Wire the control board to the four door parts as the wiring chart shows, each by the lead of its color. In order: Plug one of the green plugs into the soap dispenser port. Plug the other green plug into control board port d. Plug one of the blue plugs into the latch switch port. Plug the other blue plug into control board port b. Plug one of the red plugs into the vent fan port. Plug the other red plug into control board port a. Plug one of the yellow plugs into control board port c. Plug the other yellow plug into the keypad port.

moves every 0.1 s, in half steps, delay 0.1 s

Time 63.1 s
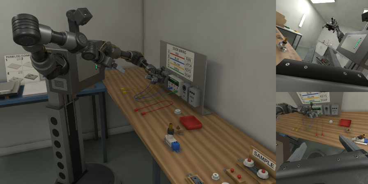C520 R468591587553561559572505431110e389526504 L515628657455477414417476550042e495615763

L470564478514518467500
L473568486517518466500
L474572495517520466500
L477572507517520466500
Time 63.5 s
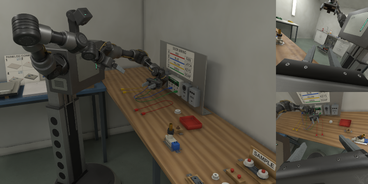C520 R468591587553561559572505431110e389526504 L510641654441497419420490559042e503611757

L479572517518518469500
L483572528520518469500
L486572533520518469500
L487572536523518468500
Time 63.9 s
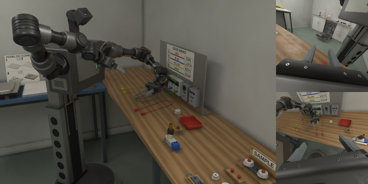C520 R468591587553561559572505431110e389526504 L506656658433520428427498568042e509605751

L484572532524518471500
L481570524523518473500
L479560513521516477500e518488475
L481544505516512483500
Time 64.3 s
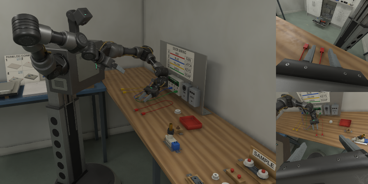C520 R468591587553561559572505431110e389526504 L502670663431543441435501576042e513602747

R498500499 L487524499509508489500
L495510498
hold
hold
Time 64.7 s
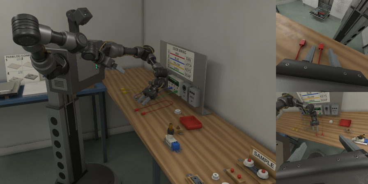C520 R468591587553561559572505431110e389526504 L500675663432551448439500579042e515601744

hold
L485512489500496500500
L471522476500494500500
L466530474500494500500
L473528477
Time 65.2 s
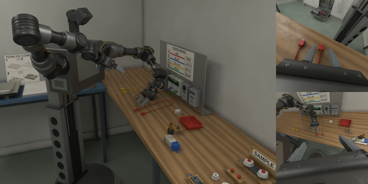C520 R468591587553561559572505431110e389526504 L497677661433551446437500578042e515603744

L479528482500498500500
L486524487
L493516495
hold
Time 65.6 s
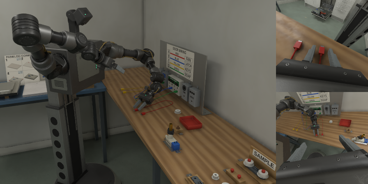C520 R468591587553561559572505431110e389526504 L493683657434551445436500577042e515607742

hold
L500498500500500500460
L500498500500500500460
L500500500500500500460
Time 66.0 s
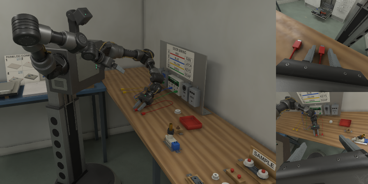C520 R468591587553561559572505431110e389526504 L493683657434551445436500577034e515608742

hold
hold
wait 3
L503476499
L505454498500496500500
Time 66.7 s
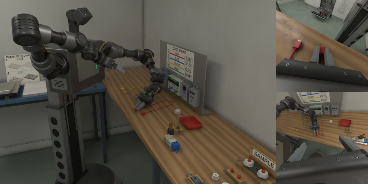C520 R468591587553561559572505431110e389526504 L493683657434551445436500577017e515608742

L511446494500482500500
L517452492500470500500
L524458491500462500500
L531462489499460502500
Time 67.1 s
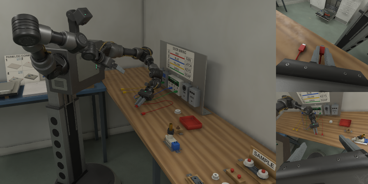C520 R468591587553561559572505431110e389527504 L495674656440551438428500570017e511604749

L536468487499458502500
L539472486500460500500
L542478488500460500500
L544482489500458500500
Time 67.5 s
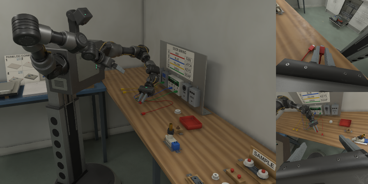C520 R468591587553561559572505431110e389526504 L502668654459551425412499547017e505602758

L546486490500458500500
L546486490500460500500
L547488492500460500500
L546490494500458500500
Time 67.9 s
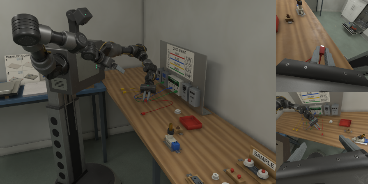C520 R468591587553561559572505431110e389526504 L511664652482552416402499520017e501601763

L545490496498460499500
L545492498500460500500
L544492500500460500500
L544494500500458500500
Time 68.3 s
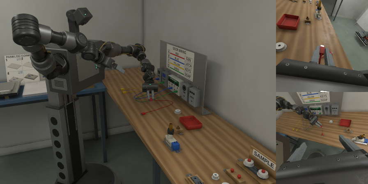C520 R468591587553561559572505431110e389526504 L520662651506551414400498492017e498601765

L544494500500460500500e503502497
L543494501500460500500e508502492
L542494503501460498500
L541496505501460498500
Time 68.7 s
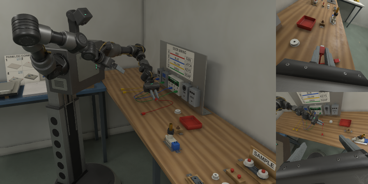C520 R468591587553561559572505431110e389527504 L529661651530552420407498464017e498601765

L541496505500460500500
L541496507500460500500
L541496507502460501500
L540496509502458501500
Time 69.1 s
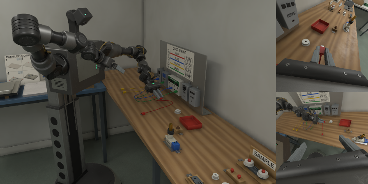C520 R468591587553561559572505431110e389527504 L538660652551552431420498440017e500604762

L538496508501458498500
L537498510501460498500
L536500512500460500500
L536498512500460500500
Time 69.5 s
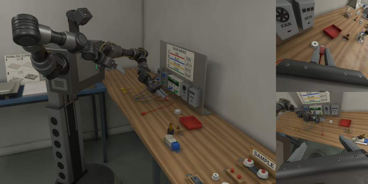C520 R468591587553561559572505431110e389527504 L546660654568552449440499420017e504608757

L536498513501458498500
L533500514503460499500
L526502511502466501500e514532467
L521498507500474500500e492560473
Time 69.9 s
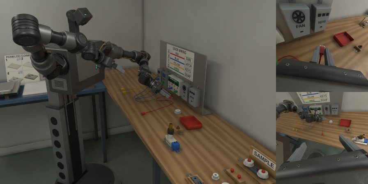C520 R468591587553561559572505431110e389527504 L553660657580552470465499406017e508613749

L518502510500476500500e467596477
L520506520502470501500e462606472
L524502524503464499500e476580461
L527500523501460498500
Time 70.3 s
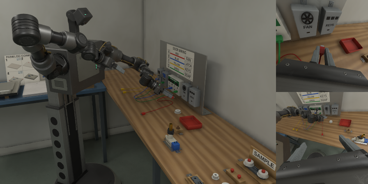C520 R468591587553561559572505431110e389527504 L557661659584552486483500401017e503629744

L530498517501460498500
L528502517500460500500
L525504518500460500500
L524506519501462498500
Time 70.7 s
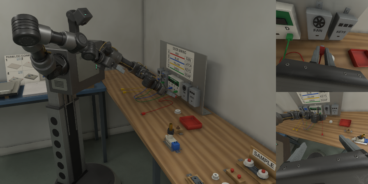C520 R468591586553561559572505431110e389527504 L562661664585552509511500401017e504638735

L527508518501466498500
L536510518501480498500
L537512514500492500500
L526508511
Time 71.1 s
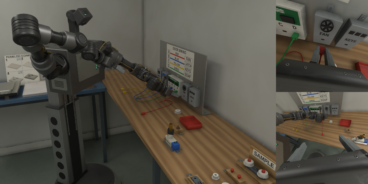C520 R468591587553561559572505431110e389527504 L568663667581551528533500406017e507639727

hold
hold
hold
L500500500
